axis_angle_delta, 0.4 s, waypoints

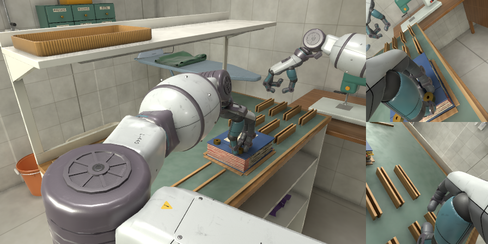R 929 -432 126, 1 0 -100, 75 66 0, 14, tips 24 34 133, 26 82 135, 9 54 93. L 737 -8 87, 2 0 -100, -16 99 0, 15, tips 23 -40 153, 34 -76 155, 9 -74 154. Base. Camera 236 527 519, 76 -49 -43, -55 -83 -2

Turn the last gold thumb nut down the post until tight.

right position: 0.0 0.0 0.0; rotation: 0.95 0.30 0.09 0.1; gripper: 1.4; thumb: 0.0 0.0 0.0; index: 0.0 0.0 0.0; middle: 0.0 0.0 0.0
left position: -0.1 -0.1 0.0; rotation: 0.02 0.05 -1.00 11.3; gripper: 0.1; thumb: 0.1 -1.6 -0.5; index: -0.2 0.9 -0.3; middle: 0.0 0.4 -0.2
base: 0.0 0.0 0.0
